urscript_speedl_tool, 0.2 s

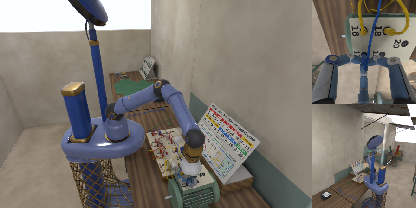R 150 689 527, -1 100 0, 97 1 -24, 5, tips 0 -14 133, 7 9 131, -5 3 129. Base. Camera 909, 0 48 88, 100 -1 0

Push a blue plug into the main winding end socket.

speedl(in_tool([0.000, 0.000, 0.005, 0.00, 0.00, 0.00]), a=5)
rq_move(255)
set_thumb([0.000, 0.000, 0.000])
set_index([0.000, 0.000, 0.000])
set_middle([0.000, 0.000, 0.000])
set_base([0.000, 0.000, 0.00])
